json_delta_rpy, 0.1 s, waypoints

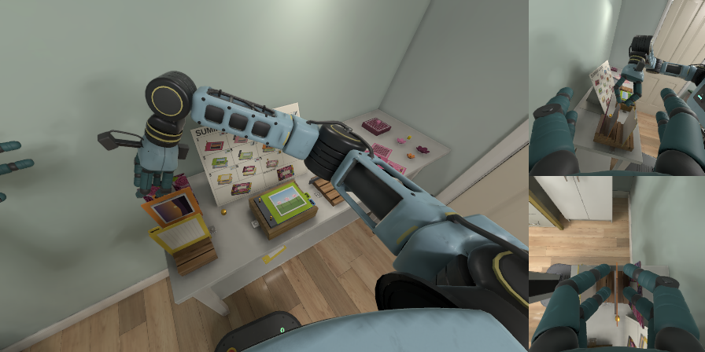R 462 127 253, -3 53 -85, 99 15 6, 17, tips 19 -16 131, 19 16 131, -19 16 131, -19 -17 131. L 473 304 363, 22 -97 -15, -93 -25 26, 112, tips 19 66 131, 19 -66 131, -19 -66 131, -19 66 131. Base. Head -20 49. Camera 127 -25 590, 62 -23 -75, -34 -94 0

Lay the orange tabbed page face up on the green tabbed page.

{"right": {"position": {"x": 0.3, "y": 9.3, "z": -24.4}, "rotation": {"roll": 0.0, "pitch": -0.2, "yaw": -0.2}, "thumb": {"thumb_x": 0.0, "thumb_y": 0.4, "thumb_z": 0.2}, "index": {"index_x": 0.0, "index_y": -0.1, "index_z": 0.1}, "middle": {"middle_x": 0.0, "middle_y": -0.1, "middle_z": 0.0}, "ring": {"ring_x": 0.0, "ring_y": 0.1, "ring_z": 0.1}}, "left": {"position": {"x": -0.1, "y": -0.8, "z": 0.2}, "rotation": {"roll": 0.1, "pitch": -0.1, "yaw": 0.0}}, "base": {"forward": 0.0, "left": 0.3, "turn_left": 0.0}, "head": {"pan": 0.3, "tilt": 0.0}}
